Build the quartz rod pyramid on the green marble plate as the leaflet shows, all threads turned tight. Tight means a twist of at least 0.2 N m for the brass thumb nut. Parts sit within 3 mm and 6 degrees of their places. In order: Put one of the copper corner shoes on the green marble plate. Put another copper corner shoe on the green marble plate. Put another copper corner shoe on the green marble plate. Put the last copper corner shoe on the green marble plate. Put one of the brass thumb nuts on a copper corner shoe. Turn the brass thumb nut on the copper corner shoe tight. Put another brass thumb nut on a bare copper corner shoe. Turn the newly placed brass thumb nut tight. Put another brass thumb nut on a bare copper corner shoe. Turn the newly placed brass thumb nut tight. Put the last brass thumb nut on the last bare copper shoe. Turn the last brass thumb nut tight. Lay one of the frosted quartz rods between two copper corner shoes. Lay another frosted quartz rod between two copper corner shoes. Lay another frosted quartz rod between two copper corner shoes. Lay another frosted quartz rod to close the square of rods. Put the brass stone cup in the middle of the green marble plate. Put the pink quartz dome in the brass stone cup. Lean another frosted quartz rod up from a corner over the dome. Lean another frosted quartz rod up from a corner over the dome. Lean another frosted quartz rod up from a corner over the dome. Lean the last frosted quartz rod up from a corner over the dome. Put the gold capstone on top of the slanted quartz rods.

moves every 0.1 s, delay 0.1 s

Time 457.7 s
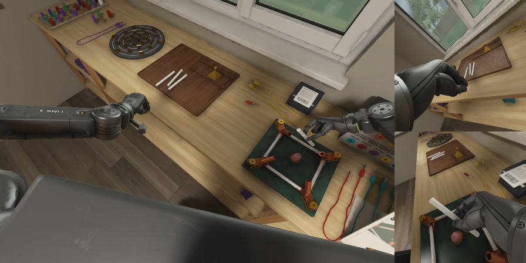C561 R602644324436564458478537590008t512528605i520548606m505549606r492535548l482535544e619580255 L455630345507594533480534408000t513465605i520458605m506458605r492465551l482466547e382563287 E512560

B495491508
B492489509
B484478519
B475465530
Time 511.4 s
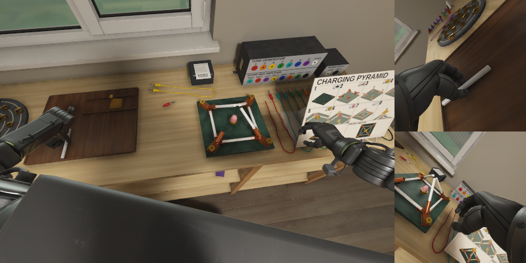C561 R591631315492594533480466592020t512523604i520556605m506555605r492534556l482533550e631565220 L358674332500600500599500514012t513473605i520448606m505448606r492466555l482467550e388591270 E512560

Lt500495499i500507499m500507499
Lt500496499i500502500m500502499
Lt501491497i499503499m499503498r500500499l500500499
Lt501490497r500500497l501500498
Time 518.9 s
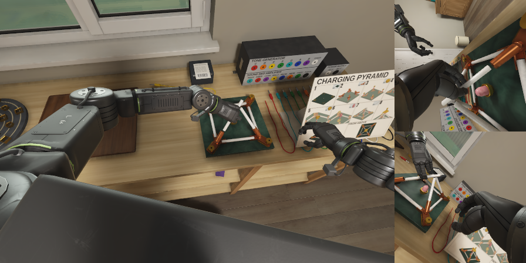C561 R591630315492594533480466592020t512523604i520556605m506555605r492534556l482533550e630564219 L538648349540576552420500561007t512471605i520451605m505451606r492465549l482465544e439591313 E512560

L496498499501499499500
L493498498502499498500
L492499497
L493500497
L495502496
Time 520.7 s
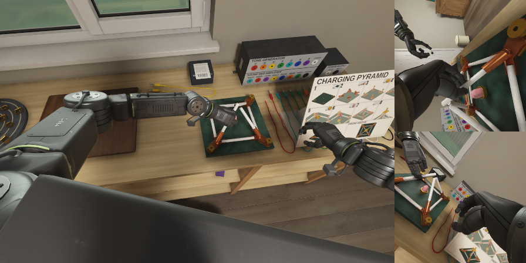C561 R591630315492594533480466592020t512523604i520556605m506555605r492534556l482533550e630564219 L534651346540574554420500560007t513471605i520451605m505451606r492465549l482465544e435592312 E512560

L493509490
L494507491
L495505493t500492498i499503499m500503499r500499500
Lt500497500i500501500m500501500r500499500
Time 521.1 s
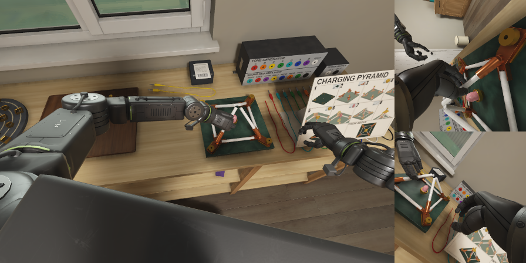C561 R591630315492594533480466592020t512523604i520556605m506555605r492534556l482533550e630564219 L532654344540574554420500560007t513471605i520451605m505451606r492465549l482465544e433593311 E512560

Lt500501500i500499500m500499500r500501500
L498499498t500501500i500499500m500499500r500501500
Lt500502500i500498500m500498500
Lt500502500i500497500m500497500
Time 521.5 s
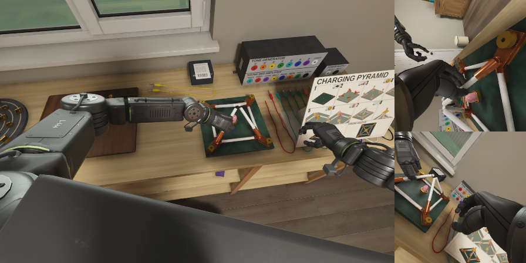C561 R591630315492594533480466592020t512523604i520556605m506555605r492534556l482533550e630564219 L532654343540574554420500560010t512473605i520450605m506450606r492466549l482465544e432593310 E512560

Lt500506500i500494500m500494500r500500501l500500501
Lt501504499i500496499r500500503l500502502
Li500497500m500497499l500502503
Ll500501502
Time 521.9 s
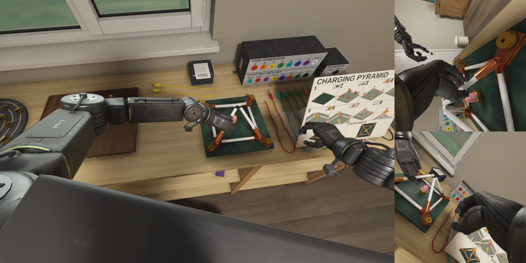C561 R591630315492594533480466592020t512523604i520556605m506555605r492534556l482533550e630564219 L532654343540574554420500560020t512477605i520445605m506444606r492466550l482466545e432593310 E512560

Lr500500502
L499498499l501500501
L496494495r500500502
L491489493499499499500l500500501
L479485494496495497500r500500502l500500501
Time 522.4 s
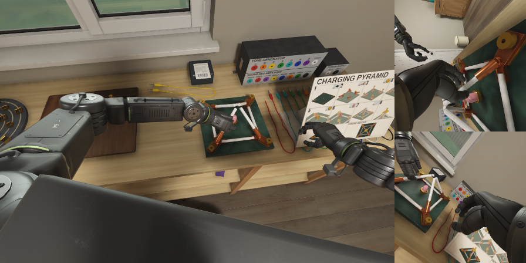C561 R591630315492594533480466592020t512523604i520556605m506555605r492534556l482533550e630564219 L531654342540574554420500560020t513477604i520444605m506444605r492466553l482467547e432593310 E512560

L469484498493491496500l500500501
L471488501493492496500l500500501e472505485
Lr500500501l500500501e483519479
Ll500500501e494532474
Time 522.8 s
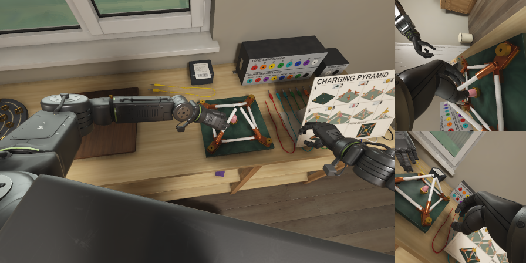C561 R591630315492594533480466592020t512523604i520556605m506555605r492534556l482533550e630564219 L524650342539576552416507554020t513477604i520444605m506444605r492466555l482467548e424591308 E512560

Ll500500501e501537471
Le506539469
Le510540468
L498500499500499500500e515539467
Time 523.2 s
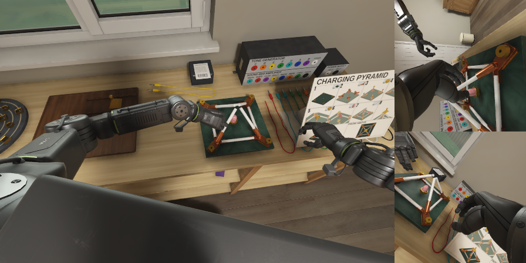C561 R591631315492594533480466592020t512523604i520556605m506555605r492534556l482533550e630564219 L523649342539576551416508553020t513477604i520444605m506444605r492466555l482467549e423601300 E512560

L493499501498497499500t500504500i500497500m500497500e514536466
L474497507492489496500i500496500m500496500e498523469
L452494515486481493500i500497500e479510472
L436493521481474491500
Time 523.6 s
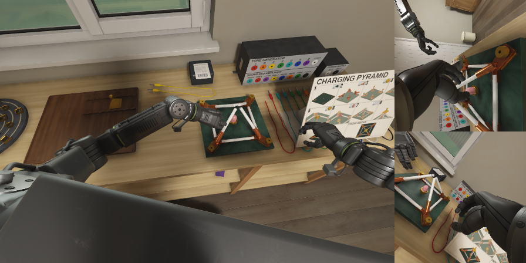C561 R591631315492594533480466592020t512523604i520556605m506555605r492534556l482533550e630564219 L519649343538578550413512548026t513480604i520441606m506441605r492466555l482467549e426612290 E512560

L429492523479471490500
L427493525479469490500
L427494526480468491500
L427495526480468492500
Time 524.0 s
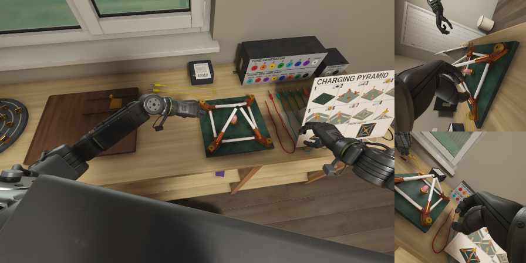C561 R591631315492594533480466592020t512523604i520556605m506555605r492534556l482533550e630564219 L498647350532585542405528515028t513481604i520441606m506440605r492466555l482467549e415611283 E512560

L428495527480467493500
L428496527481466494500
L428497528482466495500
L427498527482465496500
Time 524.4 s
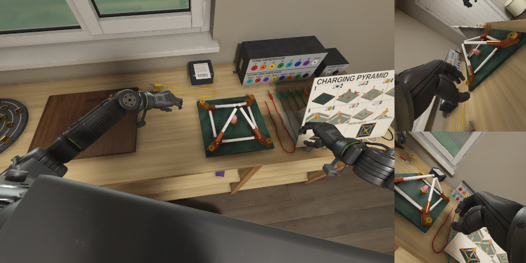C561 R591631315492594533480466592020t512523604i520556605m506555605r492534556l482533550e630564219 L476646358525591534409534475028t513481604i520441606m506440605r492466555l482467549e405607278 E512560

L427497528483465496500
L428498528484464497500
L428499528485464498500
L429500528485464499500
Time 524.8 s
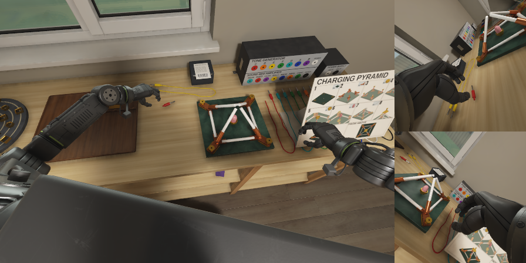C561 R591631315492594533480466592020t512523604i520556605m506555605r492534556l482533550e630564219 L453646367519595524427530438028t513481604i520441606m506440605r492466555l482467549e399602276 E512560

L428501528486463500500
L428501529486463501500
L428503529487463503500
L428504529488463504500
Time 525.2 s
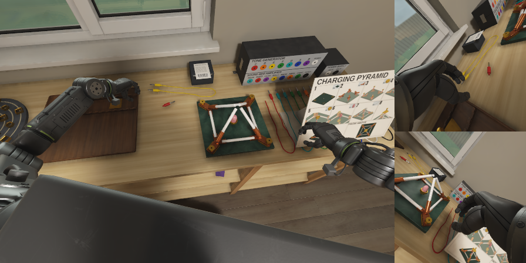C561 R591631315492594533480466592020t512523604i520556605m506555605r492534556l482533550e631564219 L431646376512598515457518411028t513481604i520441606m506440605r492466555l482467549e396598277 E512560

L430506528488463505500
L436507526490465505500
L443508523491469505500
L455510518494476505500
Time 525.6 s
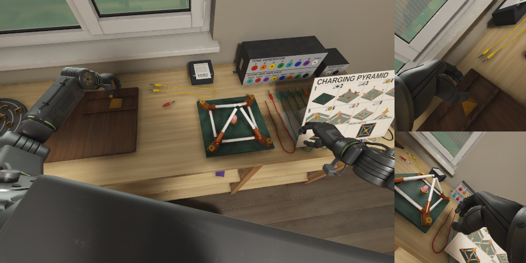C561 R591631315492594533480466592020t512523604i520556605m506555605r492534556l482533550e631564219 L410648384504600505494505400028t513481604i520441606m506440605r492466555l482467549e399597284 E512560

L466511513495483504500
L478510508497490503500
L487509505
L494506502
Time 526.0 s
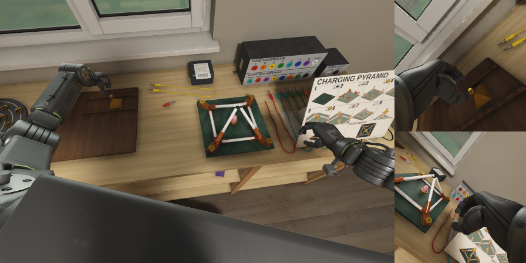C561 R591631315492594533480466592020t512523604i520556605m506555605r492534556l482533550e631564219 L399652388501600500512500401028t513481604i520441606m506440605r492466555l482467549e404596291 E512560

hold
hold
hold
hold
hold
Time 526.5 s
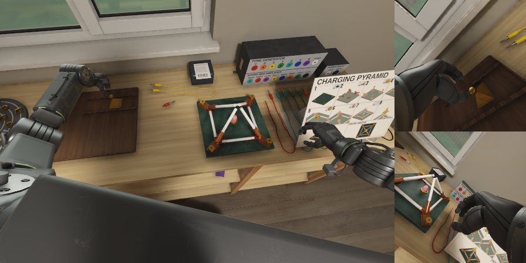C561 R591631315492594533480466592020t512523604i520556605m506555605r492534556l482533550e631564219 L398653389500600500513500401028t513481604i520441606m506440605r492466555l482467549e406596292 E512560

hold
L501499499
hold
hold
L501500499
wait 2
L500499499
hold
L500503499
L500510498501501500500
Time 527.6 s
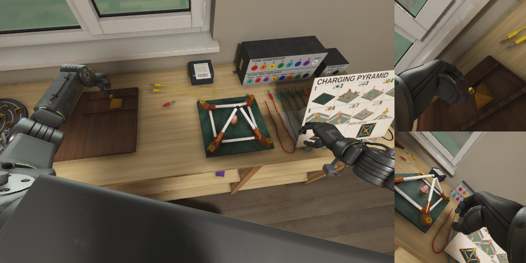C561 R591631315492594533480466592020t512523604i520556605m506555605r492534556l482533550e631564219 L398653389500600500513500401028t513481604i520441606m506440605r492466555l482467549e406596292 E512560

L500518498
L500524498
L500523498
L501520499i500501500
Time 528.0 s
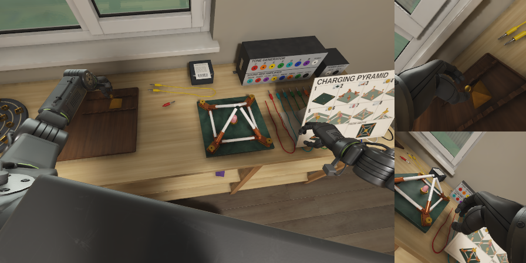C561 R591631315492594533480466592020t512523604i520556605m506555605r492534556l482533550e631564219 L398659389500600500512500401028t513481604i520441606m506440605r492466555l482467549e408597293 E512560

L500514499t500495500i500506500m500505500
L500508499
Li500506500
Lt500496500i500506500m500505500
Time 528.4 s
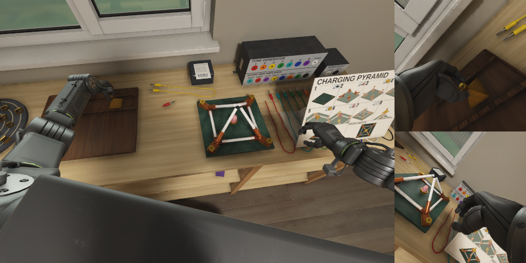C561 R591631315492594533480466592020t512523604i520556605m506555605r492534556l482533550e630564219 L398663389500600500512500401019t513477604i520446606m506444605r492466555l482467549e411598295 E512560

Lt500497500i500506500m500505500
Lt500497500i500506500
Lt500501500i500502499m500505500
Lt500499500i499503499m500501500
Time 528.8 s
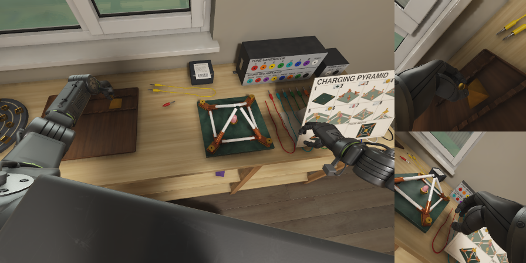C561 R591631315492594533480466592020t512523604i520556605m506555605r492534556l482533550e631564219 L398663389500600501512501401013t513475605i521451606m506449605r492466555l482467549e411598295 E512560

Lt501491497i499505498m500503498r500500499
Lt501484495i498507498m499504497r500500497l501500498
Lt501485496i499506498
Lt501487496m499505498
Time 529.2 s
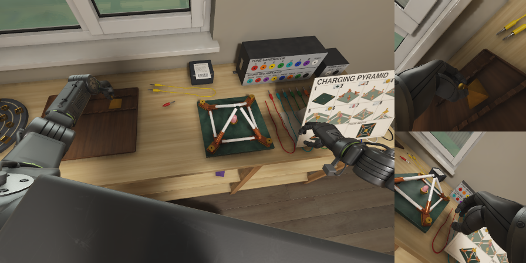C561 R591631315492594533480466592020t512523604i520556605m506555605r492534556l482533550e631564219 L398663389500600501512501401010t513474604i520452605m505449605r492466554l482467549e411598295 E512560

Li499507498m500506498r500500498l501500498
L500495499r499500498
L500488499r499500498l500500498
L508481497500502500500
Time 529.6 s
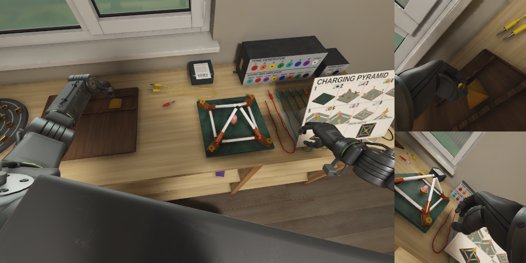C561 R591631315492594533480466592020t512523604i520556605m506555605r492534556l482533550e631564219 L398663389500600501512501401009t512473604i521452606m505449605r492466551l483467546e411598295 E512560

L521475494500506500500r500500498l500500498
L538473490500511500500
L553471487500517500500t502487496i498507497m500507497r500499498l500499498
L564473485500520500500t502485495i498508496m500508496r500499498
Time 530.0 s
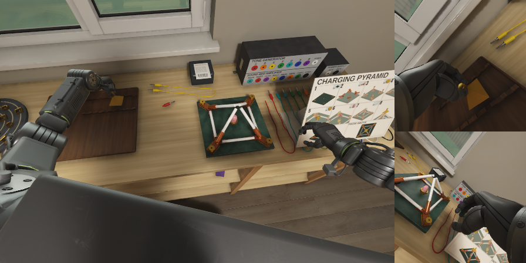C561 R591631315492594533480466592020t512523604i520556605m506555605r492534556l482533550e631564219 L405656387499600501505501400009t512473604i521453606m505449605r492466549l482467544e407598291 E512560

L569474483500522499500t502484494i497509496m500509496
L572476483499523499500r500499499l500499499
L573476483499524499500i498508497r500499499e500499501
L573478482499524500500
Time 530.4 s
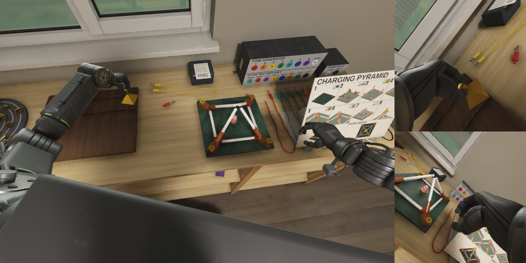C561 R591631315492594533480466592020t512523604i520556605m506555605r492534556l482533550e631564219 L425648383500600501483501402009t512473604i520453605m506449605r492465548l482466543e404599287 E512560

L574478482500524499500
L574479483500524499500
L574480483500524499500
L574480483500524499500
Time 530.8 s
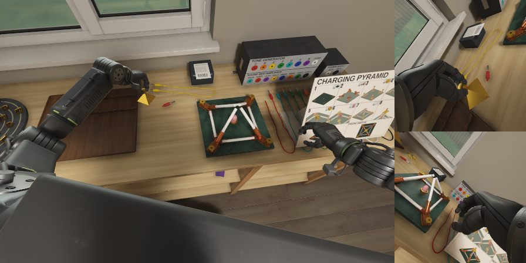C561 R591630315492594533480466592020t512523604i520556605m506555605r492534556l482533550e631564219 L448642378500600501459501409009t512473604i521453605m506449605r492464547l482465543e406599289 E512560

L574480483500523499500
L574481483500523500500
L574481483500523500500
L574482483500523500500
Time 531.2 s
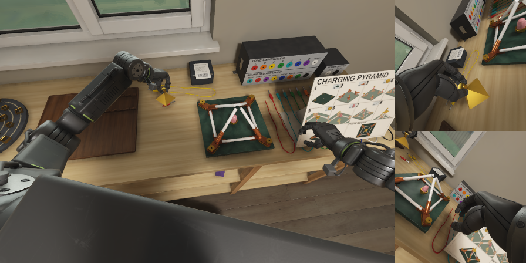C561 R591630315492594533480466592020t512523604i520556605m506555605r492534556l482533550e630564219 L471636373500600501438501422009t512473604i521453605m506449605r492464547l482465543e412601294 E512560

L574482483500523499500
L573483483500523499500
L573483483500523499500
L573484483500523500500
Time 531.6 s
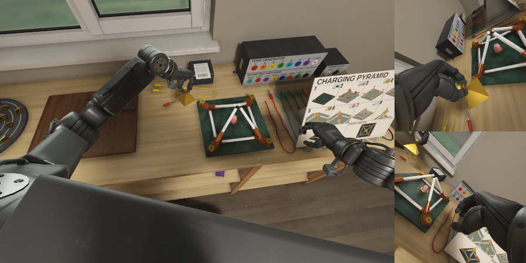C561 R591631315492594533480466592020t512523604i520556605m506555605r492534556l482533550e630564219 L494631368500600501420501439009t512473604i521453605m506449605r492464547l482465543e423601300 E512560

L574485483500523500500e546488525
L574487482500523500500e547483525
L574488482500523499500t503484495m499509496
L570490483500522499500
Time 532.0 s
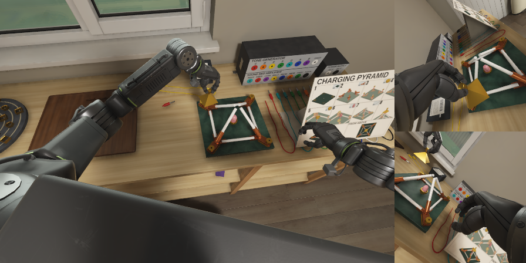C561 R591630315492594533480466592020t512523604i520556605m506555605r492534556l482533550e630564219 L517627363500600500408500461009t512473604i521453605m506449605r492464547l482465543e437599308 E512560

L564492484500520499500
L554496487500517500500e544482511
L543499489500513500500e535483508
L530502492e525487505
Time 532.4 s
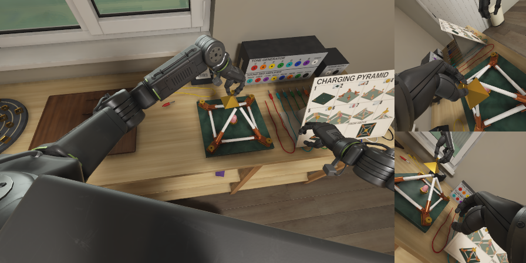C561 R591631315492594533480466592020t512523604i520556605m506555605r492534556l482533550e630564219 L536625359500600500402500481009t513473604i521453605m505449605r492464547l482465543e453594313 E512560

L518505495500504499500
L510505497
hold
hold
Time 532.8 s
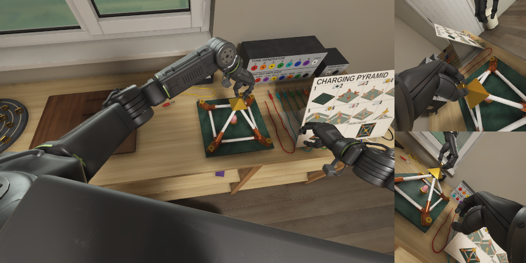C561 R590631315492594533480466592020t512523604i520556605m506555605r492534556l482533550e630564219 L543627357500600500401500486009t513473604i521453605m505450605r492464547l482465543e459591314 E512560

hold
hold
L498499499
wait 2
L498502499500502500500
L497505498500503500500
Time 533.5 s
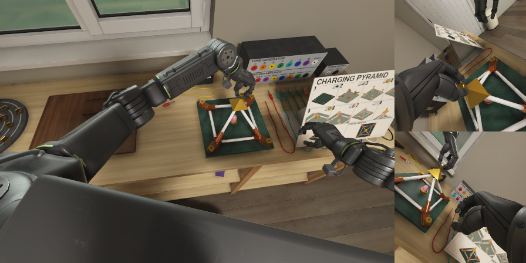C561 R590631315492594533480466592020t512523604i520556605m506555605r492534556l482533550e630564219 L543627357501600500401501486009t513473604i521453605m505450605r492464547l482465543e460591314 E512560

L497510498500503500500
L497513498
L498513499
L499510499
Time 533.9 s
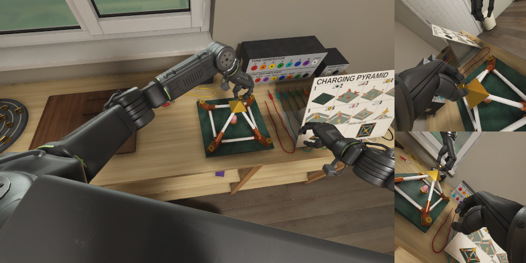C561 R590631315492594533480466592020t512523604i520556605m506555605r492534556l482533550e630564219 L543630357500600500401500489009t513473604i521453605m505450605r492464547l482465543e460592313 E512560

L499508499
L499506499
hold
hold
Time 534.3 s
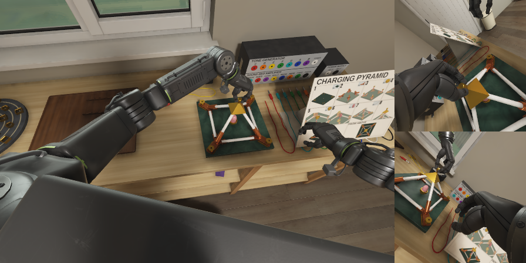C561 R590631315492594533480466592020t512523604i520556605m506555605r492534556l482533550e630564219 L543633357500600500401500489009t513473604i521453605m505450605r492464547l482465543e460593312 E512560

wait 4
L498499499t501484494
L497499499
hold
hold
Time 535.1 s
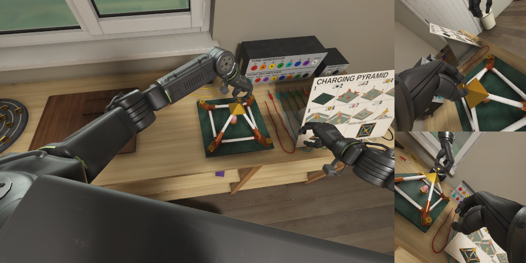C561 R590631315492594533480466592020t512523604i520556605m506555605r492534556l482533550e630564219 L543633357500600500401500489009t513473604i521453605m505449605r492464547l482465543e460593312 E512560

hold
hold
Lt500492498i499504499m500504498
L499498499t500501500i500499500m500500501
Lm500499500
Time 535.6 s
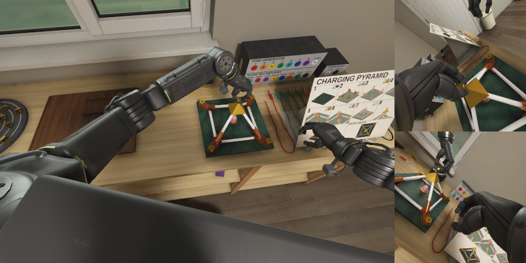C561 R590631315492594533480466592020t512523604i520556605m506555605r492534556l482533550e630564219 L542633357501600500401500489010t513473604i521452605m505449605r492464547l482465543e460593312 E512560

Lt500501500i500498500m500498500
Lt500501500i500498500m500498500
Lt500503500i500497500m500497500
Lt500507500i500491500m500493500r500502502l501502502
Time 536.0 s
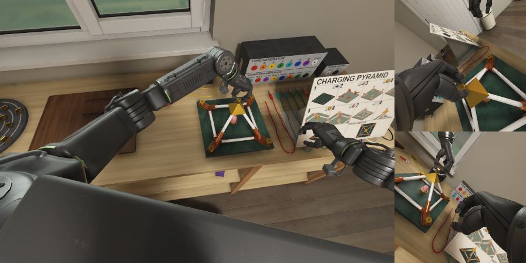C561 R590631315492594533480466592020t512523604i520556605m506555605r492534556l482533550e630564219 L543633357500600500401500489014t513475604i521450605m505447605r492464547l482465543e460593312 E512560

Lt500505500m500495500r500502505l500502505
Li499493500m500496500r500502505l500501503
Lr500500503l500500502
L498498499r500500502l501500501
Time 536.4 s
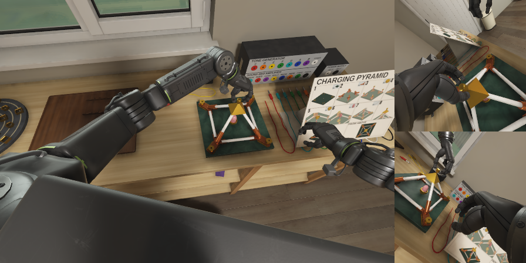C561 R590631315492594533480466592020t512523604i520556605m506555605r492534556l482533550e630564219 L543633357500600500401500489026t513480604i520441605m505441605r492467552l482467546e460593312 E512560

L498492499r500500502
L497486499l500500501
L489477496r500500502l500500501e487492506
L479472492t500503500i500497500m500497500l500500501e472488509
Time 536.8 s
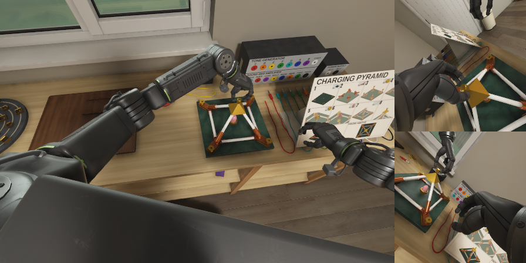C561 R590631315492594533480466592020t512523604i520556605m506555605r492534556l482533550e630564219 L542631357500600500401500489027t513481604i520441605m505441605r492467554l482467547e459593313 E512560

L463471485t500508500i500492500m500492500l500500501e455491507
L449474480t500514500i500487500m500486500r500500501l500500501
L439480476t500517500i500483500m500483500l500500502
L435485474t500515500i500486500m500486500e433497490
